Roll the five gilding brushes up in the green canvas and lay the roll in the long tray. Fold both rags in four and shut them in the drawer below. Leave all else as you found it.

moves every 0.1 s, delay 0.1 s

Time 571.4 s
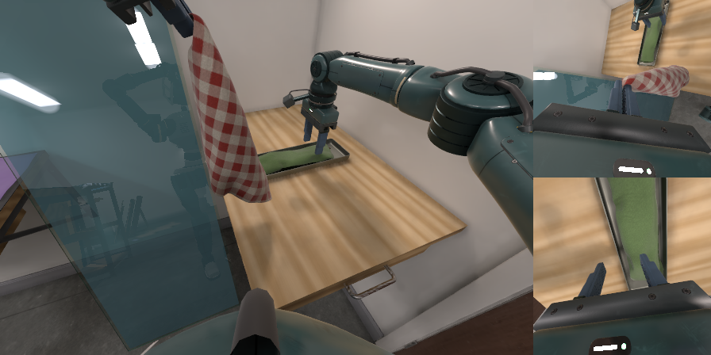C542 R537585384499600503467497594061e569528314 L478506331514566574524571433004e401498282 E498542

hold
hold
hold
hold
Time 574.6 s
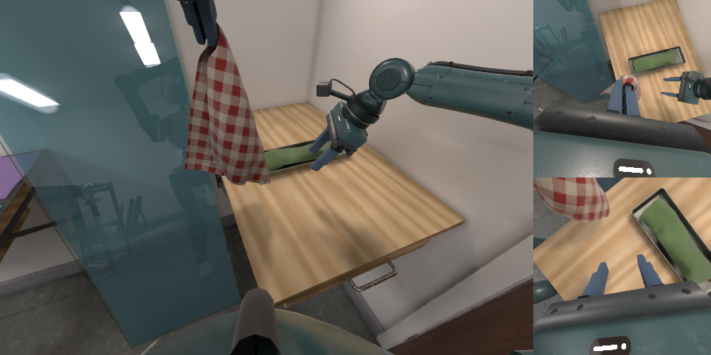C542 R530574352450586514511490599052e613527293 L482511338495579561600508498004e416494290 E498542

R498495486500505506500 L503502502497487491500
R498495487500505506500 L503502502498487491500
R497494487500505507497 L503502502498487491500e504498500
R497495487500505507500 L502502503497487491500
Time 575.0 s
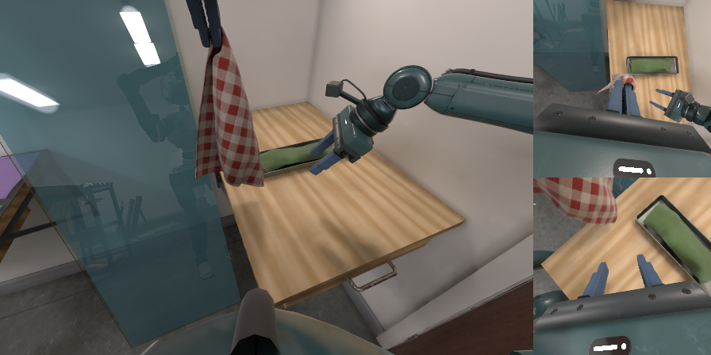C542 R529572346444581518519491598052e618528288 L483512339495582557598495517004e418494291 E498542

R497495486500504507500e510499487 L502501503497487491500
R498494486500504507500e509498487 L503502503497488490500
R498494487500505507500e510503487 L503502502498488490500
R498495487500505507500e510505487 L503502502498487491500
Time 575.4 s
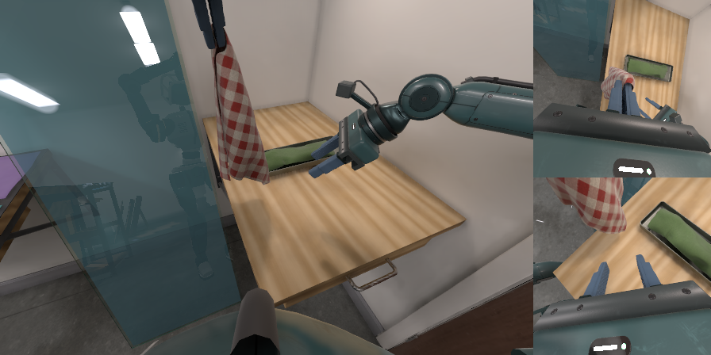C542 R527569340437574522526493596049e623528282 L484512340496585552592483535004e419494292 E498542

R497495487500505506500 L503502502497487491500
R497495486500505506497 L503502503497487491500
R497494486500505507500 L502501503497487491500
R498494487500504507500 L503502502497488491500
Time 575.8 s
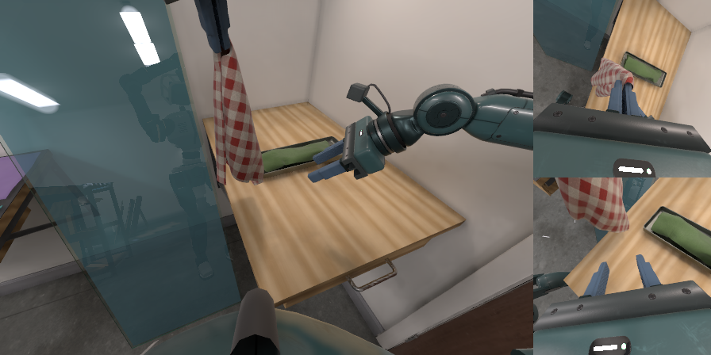C542 R526567334432568527534496594046e626530277 L485514341498587549581473552004e421495293 E498542

R498494487500504507500 L503502502498488491500
R498495489499504505500 L502502502498490493500
R499497492499503504500 L502501501499492495500
R499499496 L501500501499496497500
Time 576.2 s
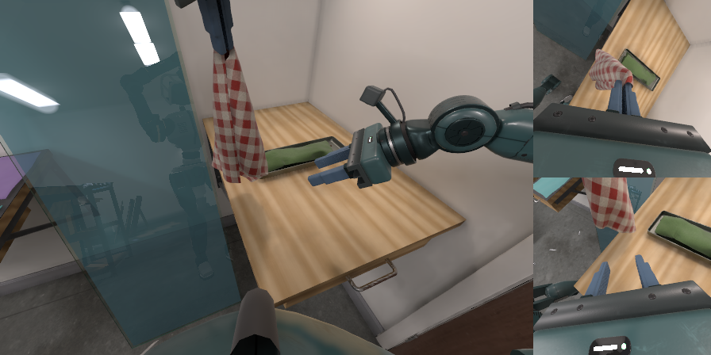C542 R526565330428563531540500592046e629531273 L486514342501589545568466565004e421496294 E498542

R500500499
hold
hold
R500500500
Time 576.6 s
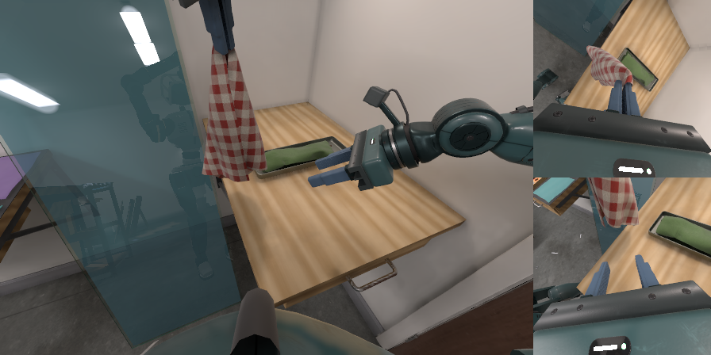C542 R526565329428562531540500592046e629531272 L486514342501589545566465567004e421496294 E498542

hold
hold
hold
hold
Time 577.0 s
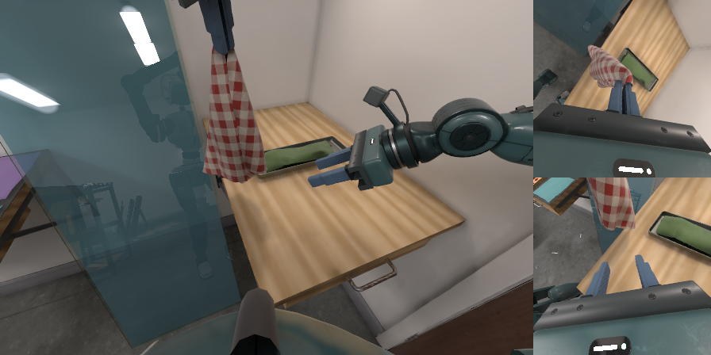C542 R526565329428562531540500592046e629531272 L486514342501589545566465567004e421496294 E498542

hold
hold
hold
hold
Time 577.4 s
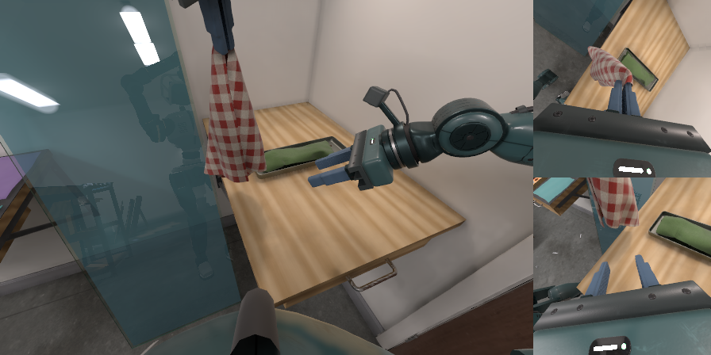C542 R526565329428562531540500592046e629531272 L486514342501589545566465567004e421496294 E498542

hold
hold
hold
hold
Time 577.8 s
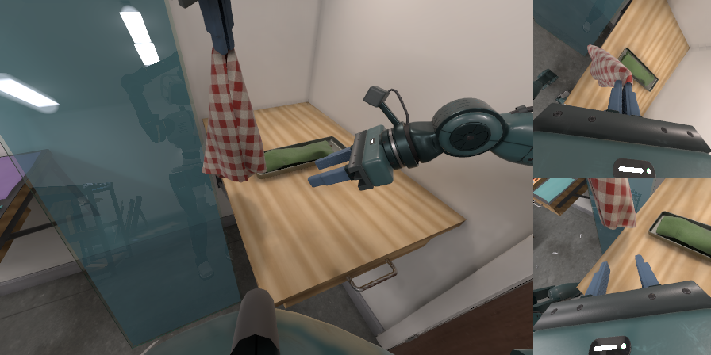C542 R526565329428562531540500592046e629531272 L486514342501589545566465567004e421496294 E498542

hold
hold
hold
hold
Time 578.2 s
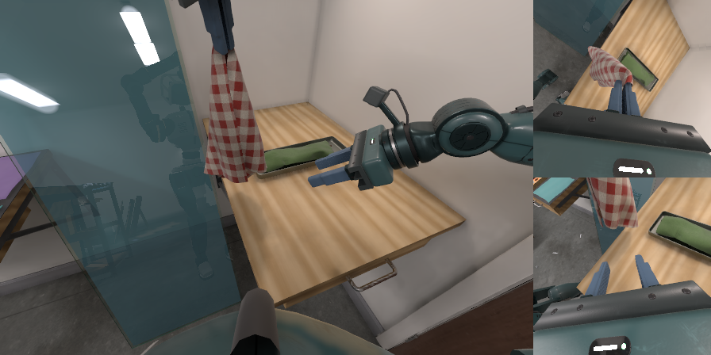C542 R526565329428562531540500592046e629531272 L486514342501589545566465567004e421496294 E498542

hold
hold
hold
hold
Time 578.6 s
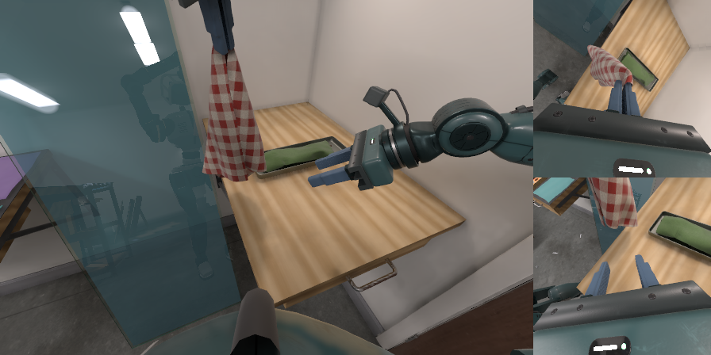C542 R526565329428562531540500592046e629531272 L486514342501589545566465567004e421496294 E498542

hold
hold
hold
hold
